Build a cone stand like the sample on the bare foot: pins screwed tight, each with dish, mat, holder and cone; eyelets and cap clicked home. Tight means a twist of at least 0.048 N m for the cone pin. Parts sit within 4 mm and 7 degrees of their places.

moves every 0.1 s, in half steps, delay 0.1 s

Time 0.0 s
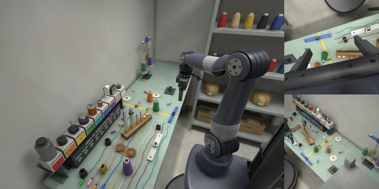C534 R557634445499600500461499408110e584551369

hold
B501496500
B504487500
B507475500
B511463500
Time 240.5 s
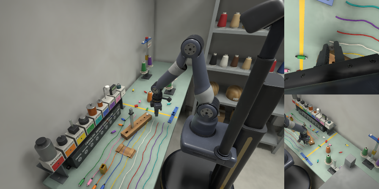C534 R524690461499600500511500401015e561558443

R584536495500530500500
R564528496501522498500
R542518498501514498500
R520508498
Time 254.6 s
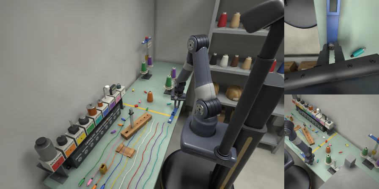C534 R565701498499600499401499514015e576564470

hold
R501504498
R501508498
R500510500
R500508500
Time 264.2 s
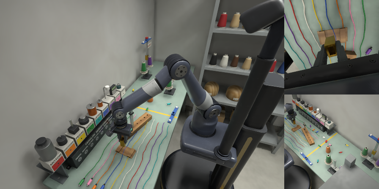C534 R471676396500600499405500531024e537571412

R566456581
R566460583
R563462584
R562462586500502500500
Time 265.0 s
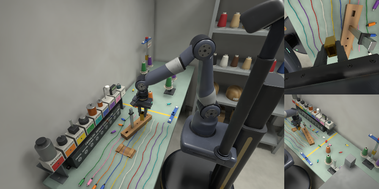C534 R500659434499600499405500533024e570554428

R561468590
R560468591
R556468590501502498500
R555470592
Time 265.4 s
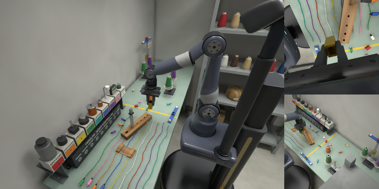C534 R512654451499600499406500533024e580552430

R557470594
R555472594
R555472594500502500500
R554474595
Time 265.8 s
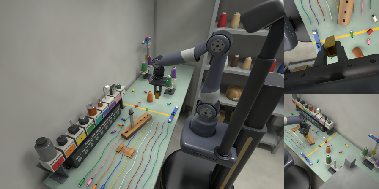C534 R525647473499600499406500534024e587551430

R553474597
R552476599503502499500
R552476601
R550478600
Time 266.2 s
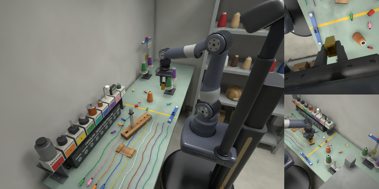C534 R535643491499600499406499535024e587551432

R549480602
R549482602501502498500
R549484602
R548484604
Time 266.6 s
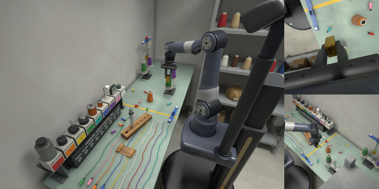C534 R546639512499600500407500536024e584552441

R546486603
R545490601500502500500
R544492604
R542494604
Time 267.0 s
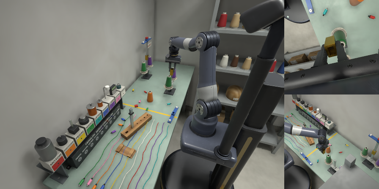C534 R556637535499600499407500537024e582556455

R541496601503502499500
R537502595
R532508586
R522514563
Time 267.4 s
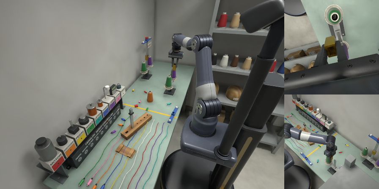C534 R564637556500600500407500538024e582564473

R513514538
R505506515
R501500503
hold
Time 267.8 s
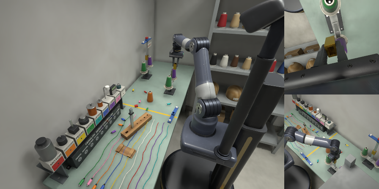C534 R567639564500600500407500538024e582570481

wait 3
R500498496
R500498494
hold
hold
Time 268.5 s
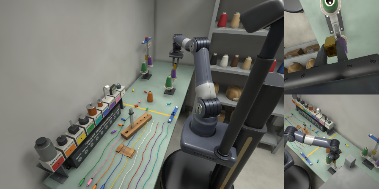C534 R566639563500600500407500538024e582570481

hold
R494498498
R488498497
R479498498
R472496499
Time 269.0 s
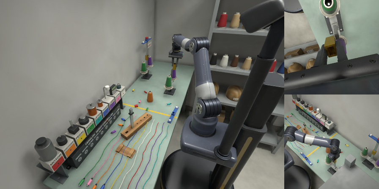C534 R565640563500600500407500538024e582570481

R475498498
R486502498
R494504498
R498506499
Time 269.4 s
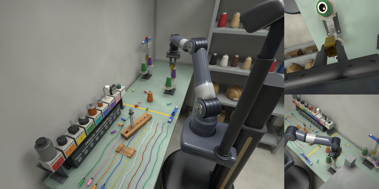C534 R560640563500600500407500538024e579571482

R501510498
R501510498
R501504498
R501500498
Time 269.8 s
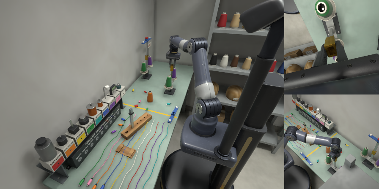C534 R560642563500600500407500538024e579571482

hold
hold
R501510498
R501522498
R501522498
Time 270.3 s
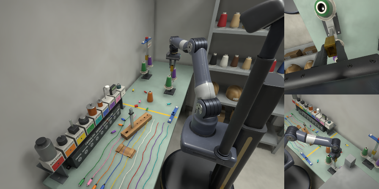C534 R560645563500600500407500538024e579571482

R501512498
R501506498
hold
hold
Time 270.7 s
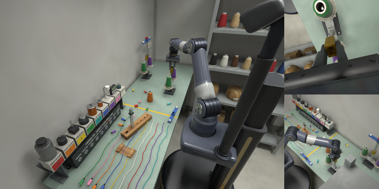C534 R560648563500600500407500538024e579572483

R501498498500500500514
hold
hold
hold
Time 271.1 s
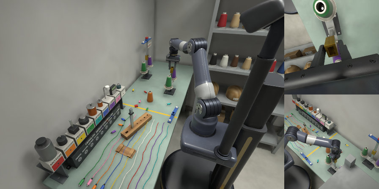C534 R560647563500600500407500538038e579572483

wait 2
R499496497
R499484497e500484500
R501466498e500466500
R501452498e500456500
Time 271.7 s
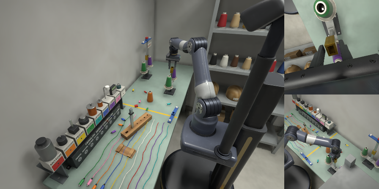C534 R560645563500600500407500538038e579570483

R501446498e501456498
R500450500e501458498
R500456500e500460500
R501462498e500460500
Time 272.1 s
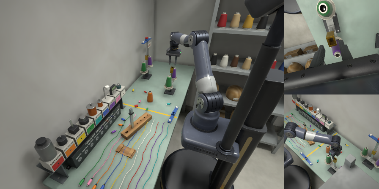C534 R560634563500600500407500538038e579561482

R501462498e500460500
R501472498e499462502
R501486498e499478502
hold
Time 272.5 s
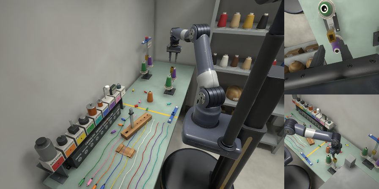C534 R560627563500600500407500538038e579552483

hold
hold
hold
R490500483
R478504465
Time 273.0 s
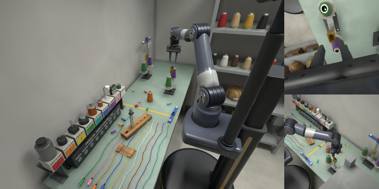C534 R560627563500600500407500538038e579552483

R461506441500502500500
R450506421500504500500
R443506412500504500500
R440508409500506500500
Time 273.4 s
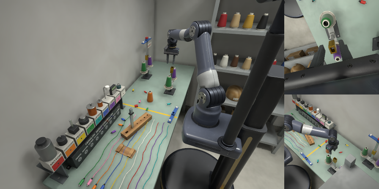C534 R553629551500600500408500539038e577546474

R439510406499506502500
R440510404499506502492
R440510404500508500500
R439510406500508500500
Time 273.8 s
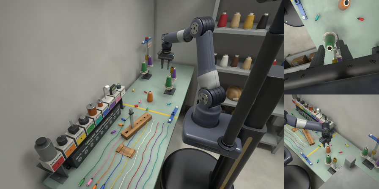C534 R539632531500600500410499543038e575540462

R438510408499506502500
R439510406497506501500
R439510406497508501500
R440510409499508502500
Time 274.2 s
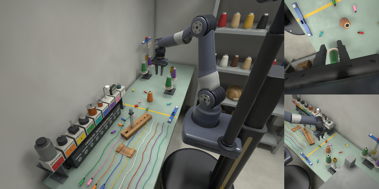C534 R526634511500600500412500548030e572537452

R438510408499508502500
R440512409500506500500
R440512409500506500500
R440512409499508502500
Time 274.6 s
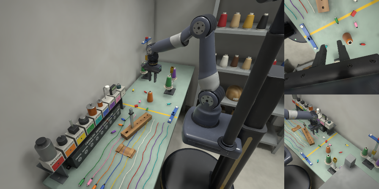C534 R513637490500600500415500553030e569536445

R442514409497508501500
R440514409497506501500
R438514408499506502500
R441516411499508502500
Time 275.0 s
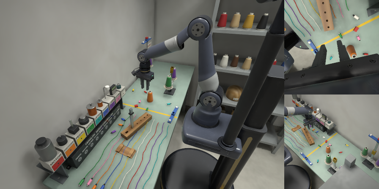C534 R499640470500600500418500558030e564536440

R441518411498508499500
R439522410498506499500
R444524415499506502500
R452526426499506502500
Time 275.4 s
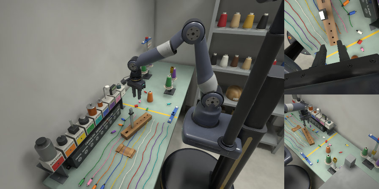C534 R486644450501600500421501562030e555539435

R465526447499504502500
R480524470499504502500
R494512489
hold
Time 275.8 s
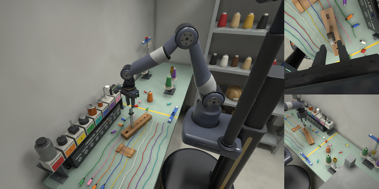C534 R478650438500600500424500565030e547543431

hold
hold
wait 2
R503500503
R504500506
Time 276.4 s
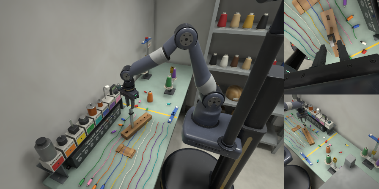C534 R478650438500600500424500565030e547543431

hold
R502498501
hold
R502502501
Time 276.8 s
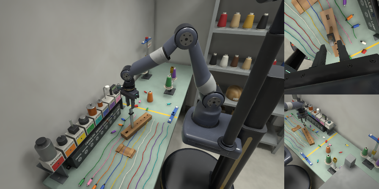C534 R478650438500600500424500565030e547543431

R502522501
R503544499
R503550499
R502542501
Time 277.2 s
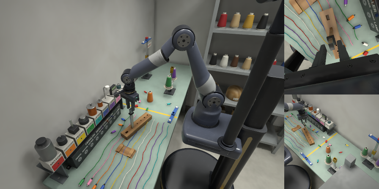C534 R478657438500600500424500565030e544545431

R504524502
R502508501
hold
R502498501500500500470
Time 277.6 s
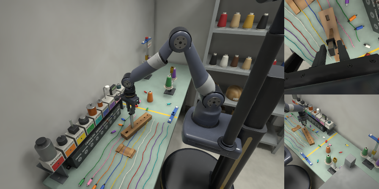C534 R478661438500600500424500565030e541547432

hold
hold
hold
hold
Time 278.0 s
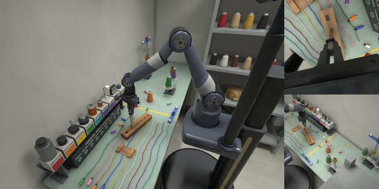C534 R478661438500600500424500565012e541547432

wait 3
R502480501
R502462501
R503450503
R507444509
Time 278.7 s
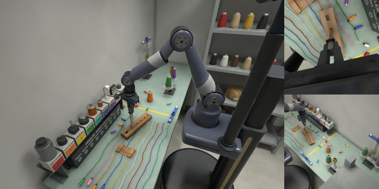C534 R478658438500600500424500565012e543545432

R521440528500498500500
R534434549
R545436564500498500500
R548436572500496500500
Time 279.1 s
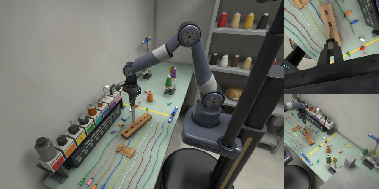C534 R482645444500600500424500564012e552540433

R551438575500494500500
R553440576500494500500
R553444576500494500500
R553446578500494500500
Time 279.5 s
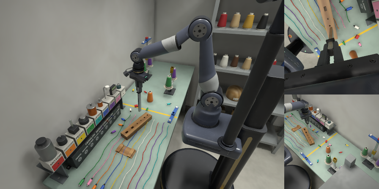C534 R493632460499600499421500561012e565536436

R554448580501494498500
R554450580501494498500
R554452580502494501500
R557452584502494501500
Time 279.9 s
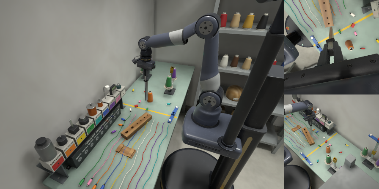C534 R504621477500600499418500558012e573534438

R557454582501494498500
R557456584501494498500
R555460583500494500500
R557460584502494501500
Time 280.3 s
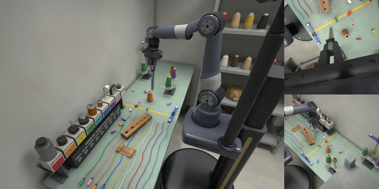C534 R516611495499600499416500554012e577533440

R557462584502494501500
R556464585500494500500
R558468586501494498500
R558470586501494498500
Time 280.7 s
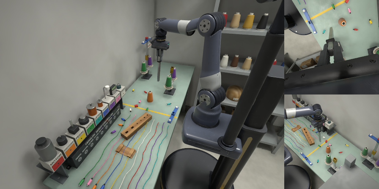C534 R530602516499600499413499549012e578535448

R560472587500494500500
R560476587502494501500
R560478587502494501500
R558482586501494498500
